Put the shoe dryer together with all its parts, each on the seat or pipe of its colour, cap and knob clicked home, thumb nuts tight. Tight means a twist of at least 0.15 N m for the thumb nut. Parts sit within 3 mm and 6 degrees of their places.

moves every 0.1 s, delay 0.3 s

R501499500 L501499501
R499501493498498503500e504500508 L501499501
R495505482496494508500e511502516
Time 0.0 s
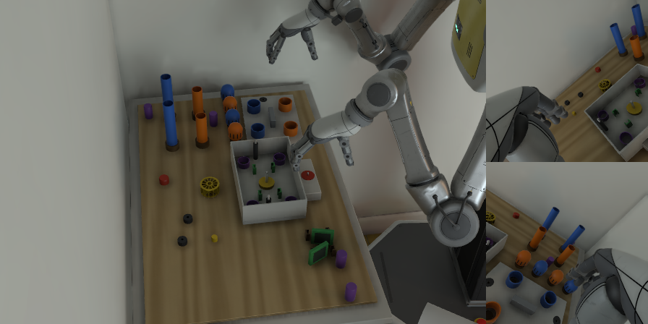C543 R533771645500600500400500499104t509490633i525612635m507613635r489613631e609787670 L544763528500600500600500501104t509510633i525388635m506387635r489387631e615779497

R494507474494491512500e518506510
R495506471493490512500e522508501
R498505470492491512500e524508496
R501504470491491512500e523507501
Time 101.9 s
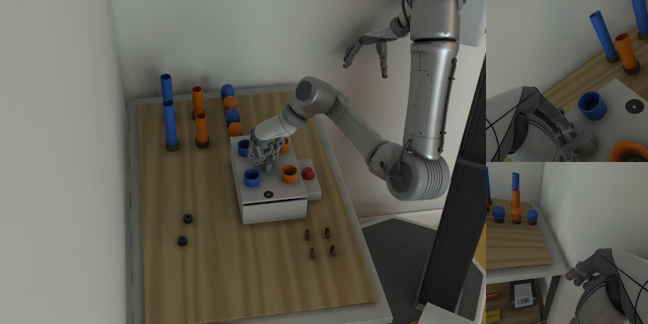C543 R592800672483594472413499549104t509490633i525612635m507613635r489613631e708740656 L513796566499600501599501515009t516464634i526439635m506439635r489454560e590748497

Lt502467485
Lt502467485
Lt502467485
L501501498t501474490i496514494m500513494
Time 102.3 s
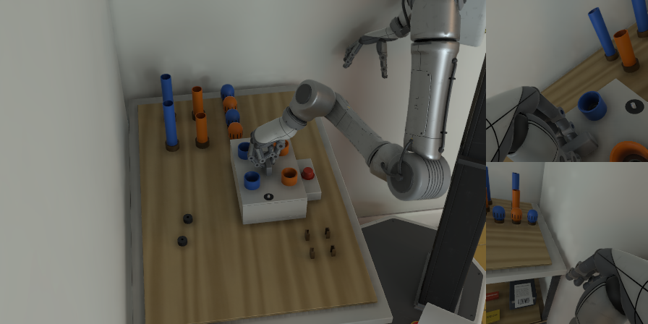C543 R592800672483594472413499549104t509490633i525612635m507613635r489613631e708740656 L513798566499600501599501515009t516465634i526439635m506439635r489454560e591748497

Lt500491497i499505498m500504498
Lt500501500i501500500m499500500
L502501499i501499500m499499500
Li500499500
L502501499t500500499i500499500m500499500
L502498499t500502500i500497500m500497500
L501487499t499506500i500492500m500492500r500501503e493500500
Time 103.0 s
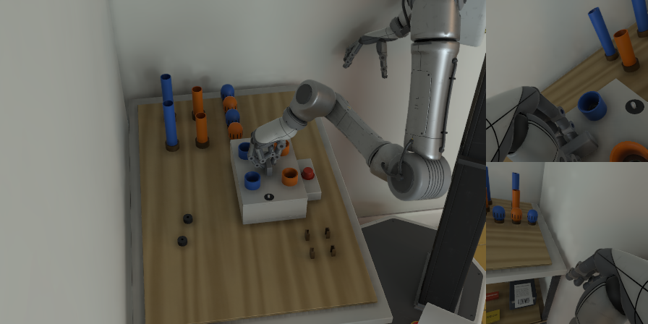C543 R592800672483594472413499549104t509490633i525612635m507613635r489613631e708740656 L513798566499600501599501515013t516467634i527437636m506437635r489454560e591748497

L498476496t499508500i499487499m500488499r500502506e489498498
L488473487t498509500i499487499m500488499r500503507e484493493
L477478477t499507500i499491500m501491500r500502507e480489488
L468488469t499503500r500500505e479485485
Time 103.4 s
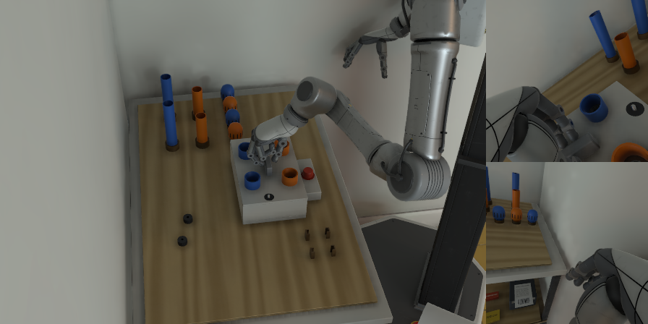C543 R592800672483594472413499549104t509490633i525612635m507613635r489613631e708741656 L513793566499600501599501515026t515472634i527429635m506429635r489455563e590747496

L464500465r500500503e481484485
L463507464r500500502e483485487
L464510465e483487490
L464512465
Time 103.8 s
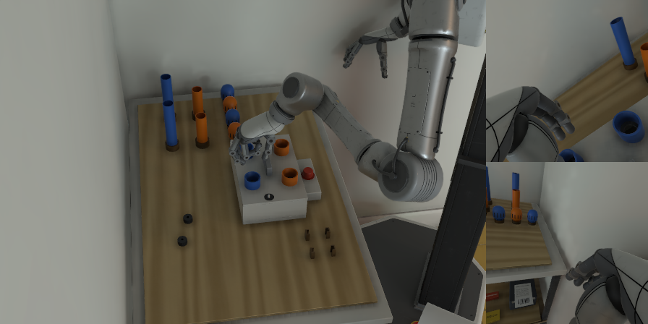C543 R592800672483594472413499549104t509490633i525612635m507613635r489613631e708741656 L502787556500600501599500515041t514478634i526420635m507421635r489457570e584743490

L465514465
L465515465
L465516465499501500500
L465518466
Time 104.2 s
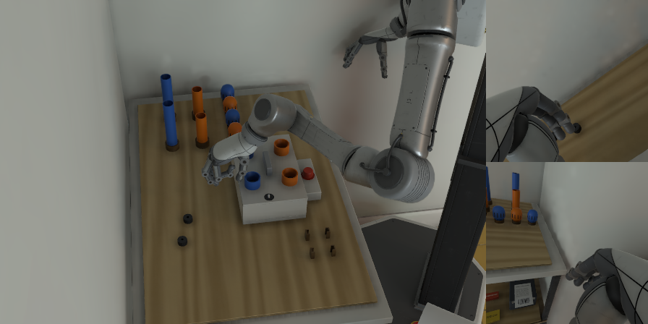C543 R592800672483594472413499549104t509490633i525612635m507613635r489613631e708740656 L486792542500600501599500515041t514478634i526420635m507420635r489457571e578736484

L466521467e479496504
L470525470
L475527474
L484528483
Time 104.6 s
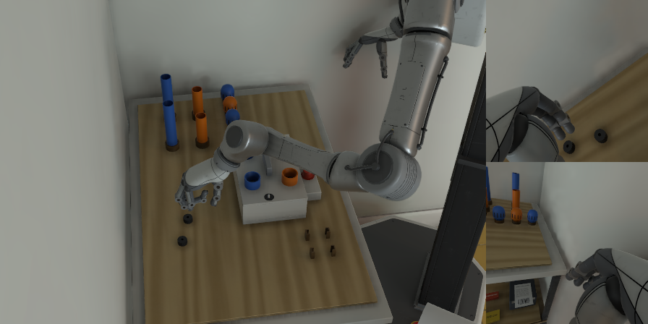C543 R592800672483594472413499549104t509490633i525612635m507613635r489613631e708740656 L470799527501600500599499514041t514478634i526420635m507420635r489457571e571732483

L492526490
L497516496
hold
hold
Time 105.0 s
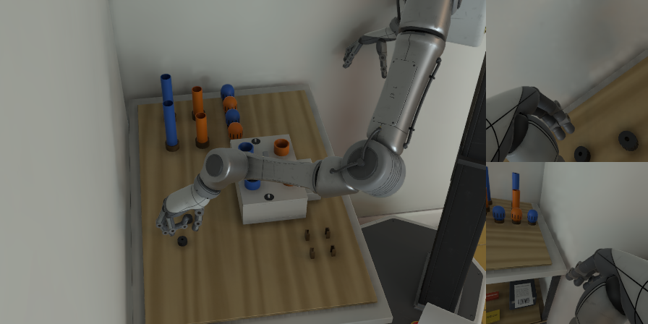C543 R592800672483594472413499549104t509490633i525612635m507613635r489613631e708740656 L461811518501600500599499514041t514478634i526420635m507420635r489457571e564733487

hold
L501507499t500499500i500501500m500502500
L501512499t501496500i500505500m500505500
L500512499
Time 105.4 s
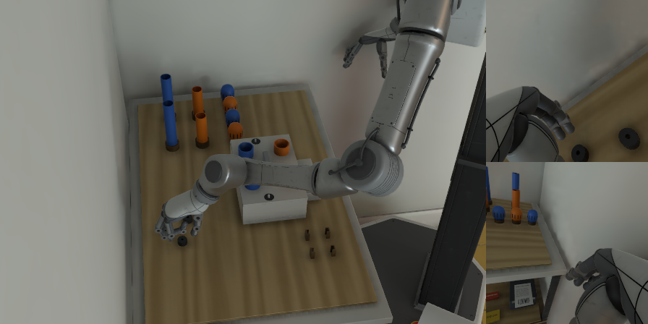C543 R592800672483594472413499549104t509490633i525612635m507613635r489613631e708740656 L460813518500600500599500514041t514478634i526420635m507420635r489457571e564735489

L500510499i500505500m500505500
L501508499t500497500i500505500m500505500
L501505499i500505500m500505500
Lt500497500i500505500m500505500
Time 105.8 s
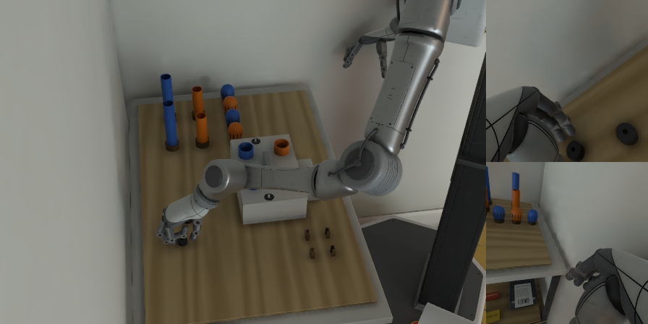C543 R592800672483594472413499549104t509490633i525612635m507613635r489613631e708740656 L460817518500600500599500514033t515474634i526425635m507425635r489457571e564737491

L500501499t500497500i500505500m500505500
Lt500497500i500505500m500505500
Lt500497500i500505500m500505500
Lt501497500i500505500m500505500
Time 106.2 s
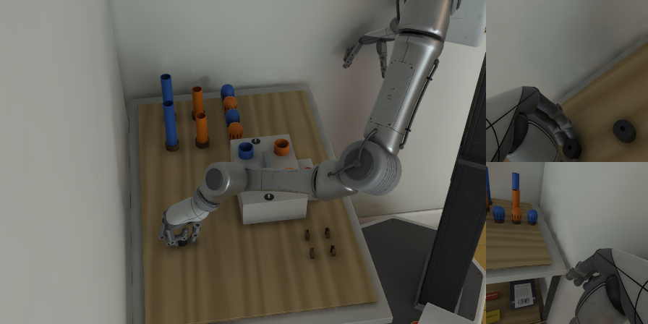C543 R592800672483594472413499549104t509490633i525612635m507613635r489613631e708740656 L460819518500600500599500514024t515471634i526431635m507431635r489457571e564738492

L501499499t500501500i500505500m500505500
L503490500500497500500t500496499i499502499m500502499
L506480501500494500500t501489497i499503498m499503497r500499498
L516472504500490500500t502481495i499505497m499505496r500500497e510498493
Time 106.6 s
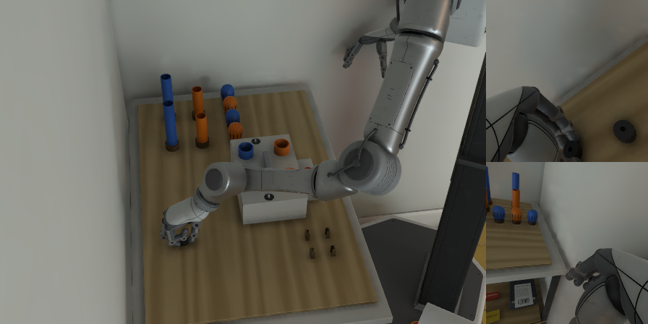C543 R592800672483594472413499549104t509490633i525612635m507613635r489613631e708740656 L460819518500600500599500514017t515470634i526436636m507436636r489457571e564738492

L528470509500486500500t502482495i499507498m499507497r500500497e517502494
L537471514501484500500t501484496i498508498r500500497
L544475517501483500500t501485496i498509497r500500497
L547479518500482499500t501486496r500500497
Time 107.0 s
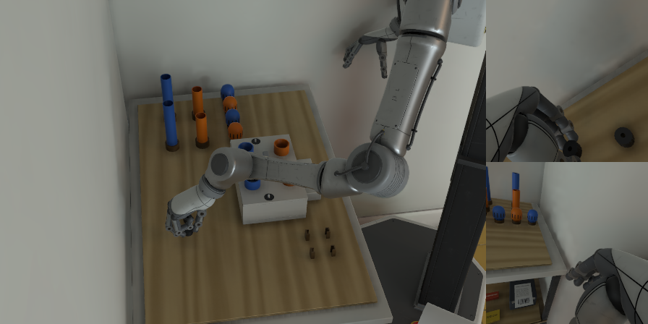C543 R592800672483594472413499549104t509490633i525612635m507613635r489613631e708740656 L465809519500600500597500526015t516467633i526436635m507437635r489456569e567737489

L548483518500482499500t501485496r500500497
L550485519500482499500t501485496r500499497e524518518
L550487519500482499500t501485496r500499497e522518521
L549489518500482499500t501485495i499508497r500499497
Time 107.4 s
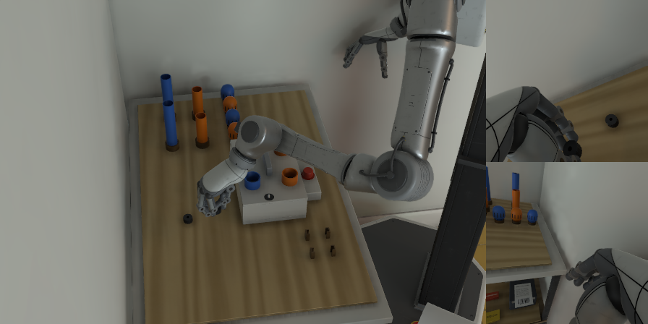C543 R592800672483594472413499549104t509490633i525612635m507613635r489613631e708740656 L484798527499600501587500549015t516467634i525436635m506437635r489456565e580741490

L546492517500483499500t500484495r500499498
L537501515500486498500t500484495
L527508510499490498500t500485496r500498499
L514508505499495499500t500485496
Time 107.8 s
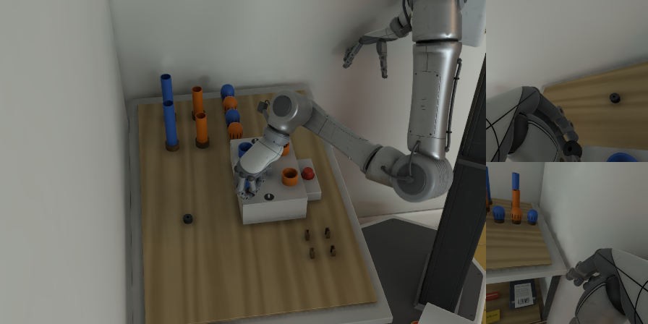C543 R592800672483594472413499549104t509490633i525612635m507613635r489613631e708740656 L505792535499600501571500571015t516468634i526437635m506437635r489455562e593749497

Lt500485496
L501501499t500485496
L501500499501500499500t500484496
Lt500484495
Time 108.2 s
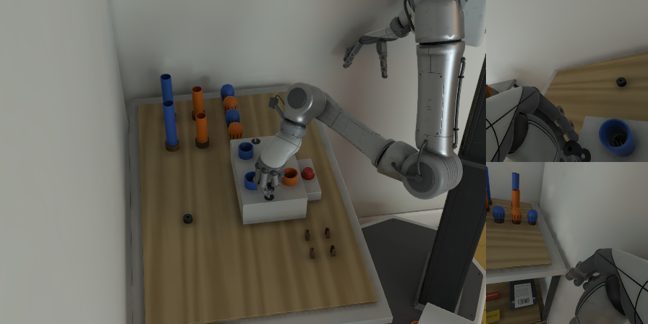C543 R592800672483594472413499549104t509490633i525612635m507613635r489613631e708741656 L514794539499600500562501579015t516468634i526437635m506437635r489453560e600753505

L500500499500500500500t500484495
L500502498t500485495
L500508498500500501500t500485495e497500500
L500514497501500501500t500485496
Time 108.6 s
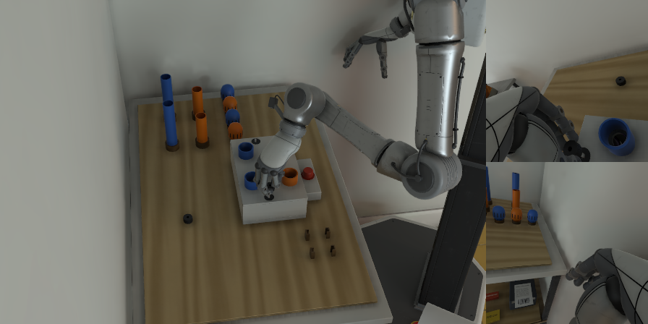C543 R592800672483594472413499549104t509490633i525612635m507613635r489613631e708741656 L514794539500600500561499579014t516467634i526437635m506437635r489453560e600753505

L500514497t500485496
L500511499t499485496
Lt499484495
L501502499t499484495
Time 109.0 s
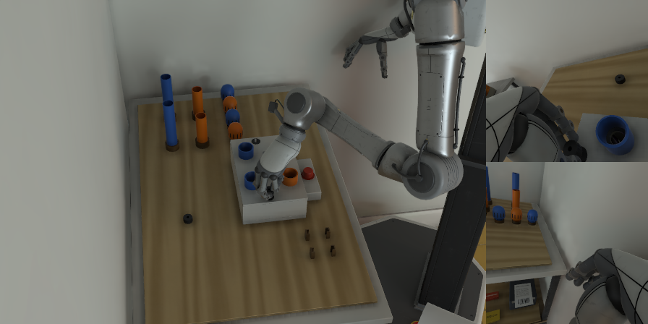C543 R592800672483594472413499549104t509490633i525612635m507613635r489613631e708740656 L514798539500600501561500579015t516468634i526437635m506437635r489453560e601753505

Lt499485495m500507497
Lt499485495
Lt499489497i498506498m500505498
Lt500496499i499502499m500502499
Lt500501500i500499500m499500500
Lm500499500
Lt500501500
Lt500501500i500499500m500499500
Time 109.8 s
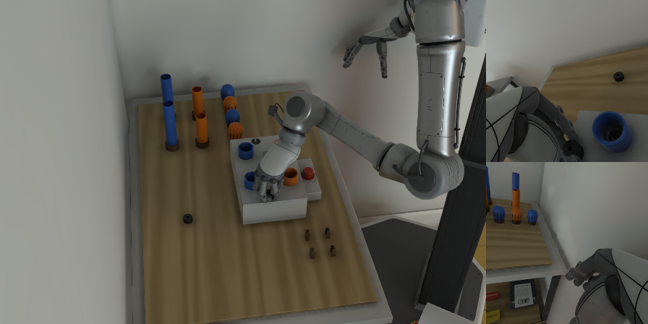C543 R592800672483594472413499549104t509490633i525612635m507613635r489613631e708741656 L514800539499600501562500579016t516468634i526435635m506436635r489453560e601753505

Lt500503500i500497500m500497500
Lt499505500i500493500m500492500r500501503
Lt499503500i500493500r500503506
Lt500501500i500496500r500503507
Lt500499500r500502507
Lt500498500
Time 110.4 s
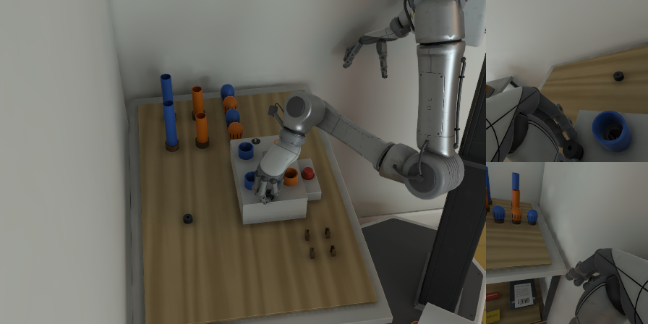C543 R592800672483594472413499549104t509490633i525612635m507613635r489613631e708741656 L514800539499600501562500579026t515473634i526430635m506430635r489454562e601753505

L499499499r500500503
L493499500
L489498500r500500501
L501499493
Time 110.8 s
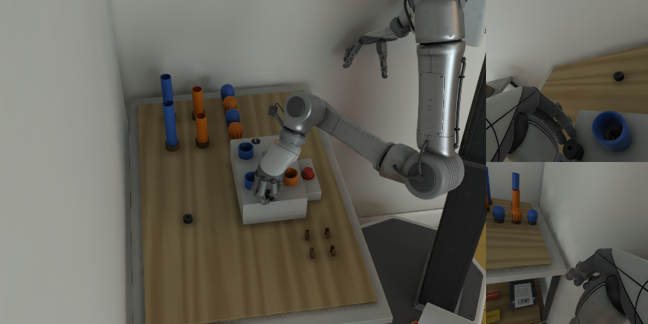C543 R592800672483594472413499549104t509490633i525612635m507613635r489613631e708741656 L514800539499600501561500579028t515472634i526427635m506427635r489457570e601753505

L518500485t500499500e515494490
L525501490500499501500e519494492
L520501502t500497500
L494500518500500500500t500499500
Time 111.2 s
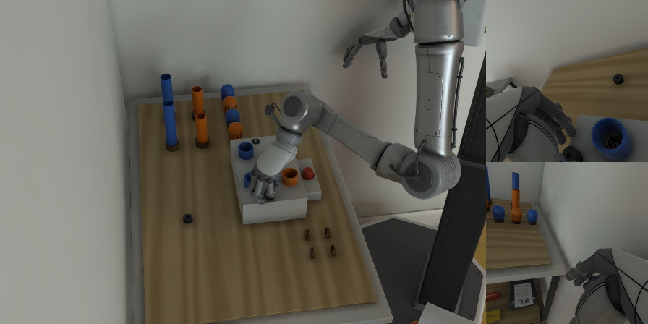C543 R592800673483594472413499549104t509490633i525612635m507613635r489613631e708741656 L513799538500600501562500579030t515474634i526427635m506427635r489457571e600753505

L471501525
L473501511i499504499
L489501490m501504499e490499496
L509500477e508493485
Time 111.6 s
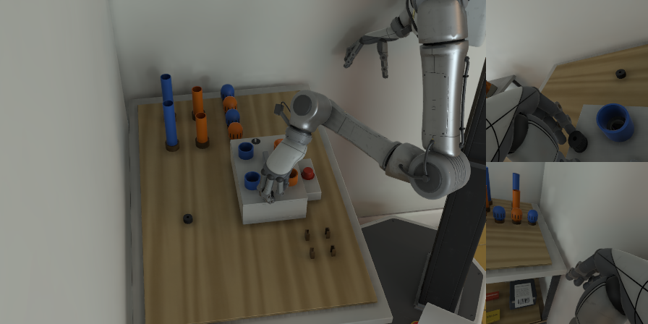C543 R592800672483594472413499549104t509490633i525612635m507613635r489613631e708740656 L515799541499600501561500579030t515471634i526424636m506426635r489457571e604753505

L523499478e520491485
L526500489e520494493
L518501504
L493501519
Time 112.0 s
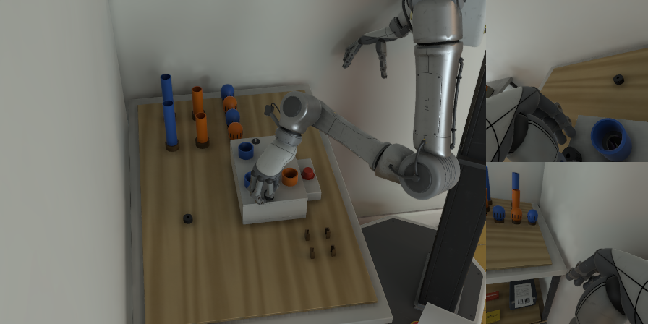C543 R592800672483594472413499549104t509490633i525612635m507613635r489613631e708741656 L513799537499600501561500579030t514474635i525428635m507427635r489457571e600753505

L470501524
L473501510i501504500e470508513
L489500491
L509500479
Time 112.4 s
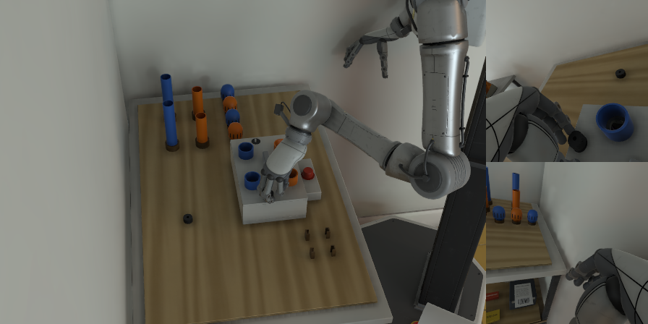C543 R592800672483594472413499549104t509490633i525612635m507613635r489613631e708740656 L515799541499600501561500579030t515471634i525424636m507427635r489457571e604753505

L523500479
L526500489
L518501503
L493501518e483509514
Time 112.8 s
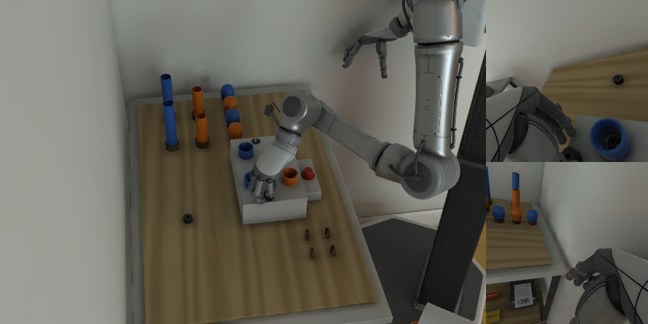C543 R592800672483594472413499549104t509490633i525612635m507613635r489613631e708740656 L513800538499600501561500579030t515474634i526427636m507427635r489457571e600754505

L471501524e462513522
L473501510
L489501491
L509500479
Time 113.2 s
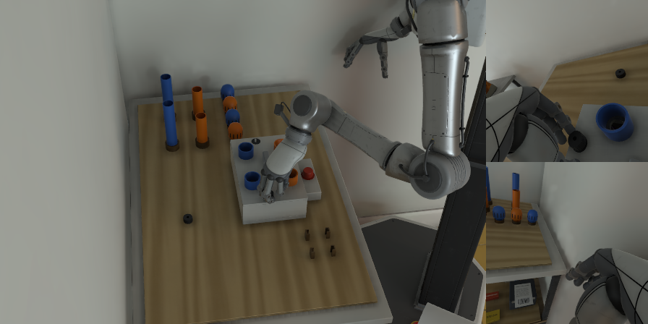C543 R592800672483594472413499549104t509490633i525612635m507613635r489613631e708741656 L515799541499600500561500579030t515471634i526424636m507427635r489457571e604753505

L523499479
L526500489
L517501503e509500501
L492501518e483509514
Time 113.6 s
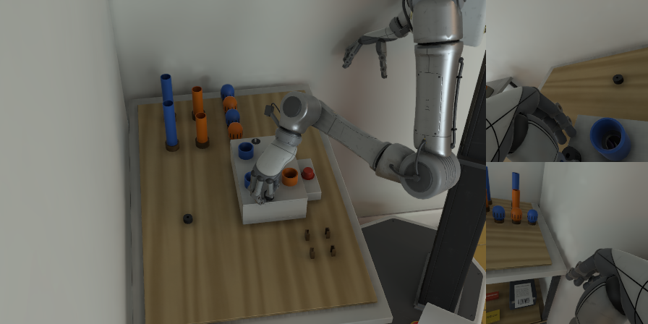C543 R592800672483594472413499549104t509490633i525612635m507613635r489613631e708740656 L513800538499600501561500579030t515473634i526427636m507427635r489457571e600754506

L471501524e463514523
L473501511
L489500491
L510500478
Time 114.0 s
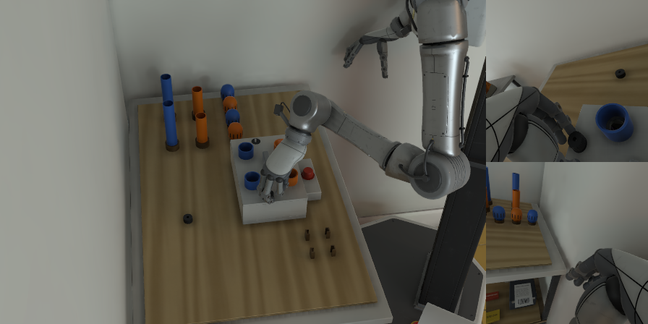C543 R592800672483594472413499549104t509490633i525612635m507613635r489613631e708741656 L515800541499600501561500579030t515471634i526424636m507427635r489457571e604753505

L523500478
L525500489
L518501503
L493501518e484509515
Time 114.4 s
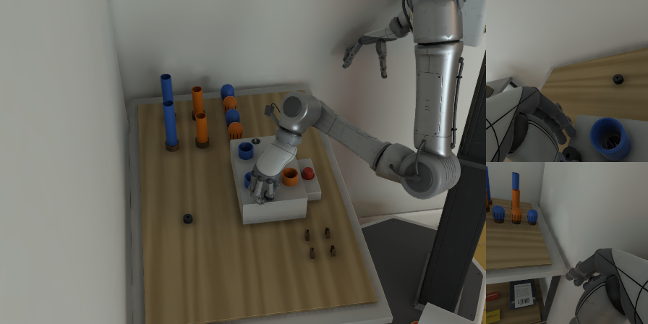C543 R592800672483594472413499549104t509490633i525612635m507613635r489613631e708740656 L513800538499600501561500579030t515473634i526427636m507427635r489457571e600754506

L471501525e462513522
L473501511
L489500491
L510500479
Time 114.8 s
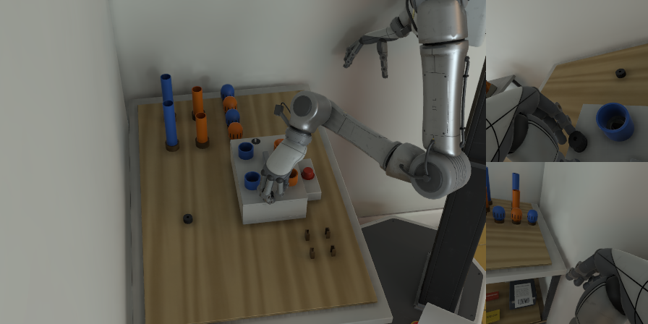C543 R592800672483594472413499549104t509490633i525612635m507613635r489613631e708741656 L513800542499600500561500579030t515471634i526426636m507424636r489457571e600755508

L523500480
L525500489
L516501501
L491501516e483509513
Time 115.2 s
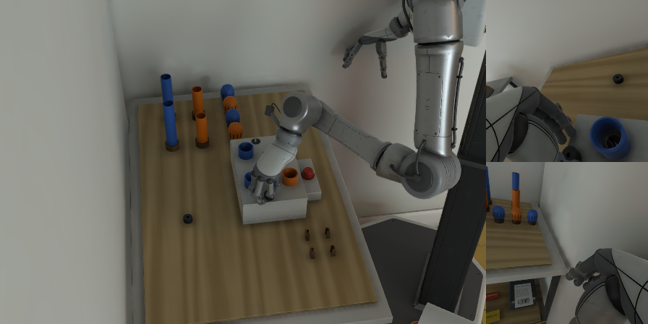C543 R592800672483594472413499549104t509490633i525612635m507613635r489613631e708740656 L513800538499600501561500579029t515473634i526427636m507427635r489457571e600754506

L470501524e462514522
L474500512
L491500493
L512500480
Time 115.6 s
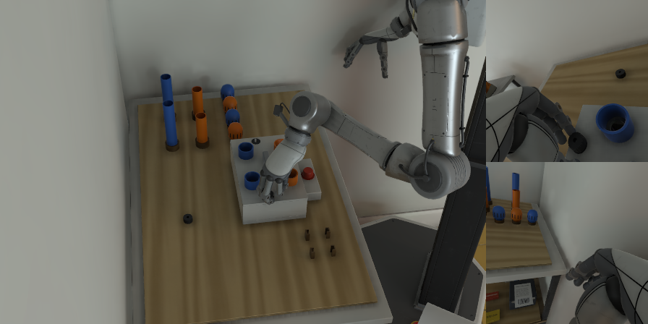C543 R592800672483594472413499549104t509490633i525612635m507613635r489613631e708741656 L515800541499600501561500579029t515471634i526425636m507427635r489457571e604753505

L524500479
L524500488e518494491
L515501501
L491501516
